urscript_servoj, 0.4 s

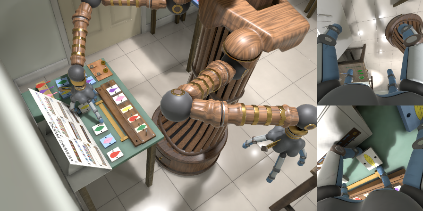R joints 36 91 -110 97 88 -69 -133, 691 -147 20, 0 0 -100, -96 -26 0, 72, tips 0 -46 179, 146 0 158, 0 46 179, -146 0 157. L joints 15 107 72 132 -115 -91 -17, 148 626 345, 0 0 -100, 68 -74 0, 195, tips 0 110 179, 110 0 179, 0 -110 179, -110 0 179. Torso joints 279. Camera 831 803 1383, -31 -47 -83, -88 48 6
servoj([0.6205, 1.5893, -1.9285, 1.6985, 1.5369, -1.2064, -2.3268]) # right
rq_move(161) # right
set_thumb([0.000, -0.046, 0.179]) # right
set_index([0.146, 0.000, 0.158]) # right
set_middle([0.000, 0.046, 0.179]) # right
set_ring([-0.146, 0.000, 0.157]) # right
servoj([0.2548, 1.8730, 1.2516, 2.3063, -2.0036, -1.5963, -0.2994]) # left
rq_move(0) # left
set_thumb([0.000, 0.110, 0.179]) # left
set_index([0.110, 0.000, 0.179]) # left
set_middle([0.000, -0.110, 0.179]) # left
set_ring([-0.110, 0.000, 0.179]) # left
set_torso([0.279])

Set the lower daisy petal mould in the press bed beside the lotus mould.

rq_move(189) # right
set_thumb([0.000, -0.041, 0.178]) # right
set_middle([0.000, 0.043, 0.178]) # right
set_ring([-0.145, 0.000, 0.158]) # right
